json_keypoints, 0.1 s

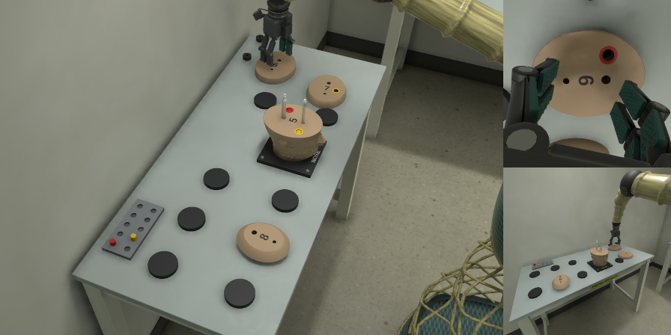R 873 -515 863, 0 0 -100, -47 -88 0, 76. Base. Camera 483 945 1932, 21 -65 -73, -95 -31 0
{"arm": {"points": [873.3, -515.7, 983.0, 895.6, -473.1, 863.1, 850.8, -557.5, 862.9]}, "base": [0.0, 0.0, 0.000]}

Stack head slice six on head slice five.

{"arm": {"points": [873.1, -515.3, 980.4, 896.8, -473.5, 860.5, 849.1, -556.2, 860.3]}}
